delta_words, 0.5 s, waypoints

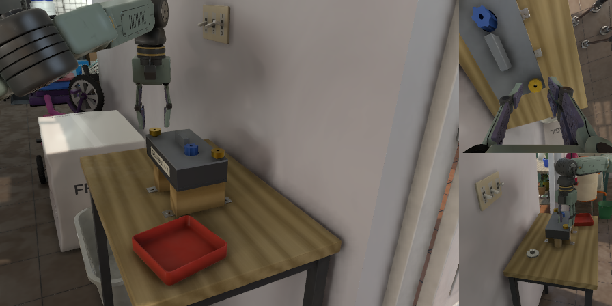R -173 272 867, 0 100 0, -99 0 -13, 46. Camera 1214, 1 38 93, 100 -3 0

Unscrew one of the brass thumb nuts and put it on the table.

R down 19 away 1 cw 1
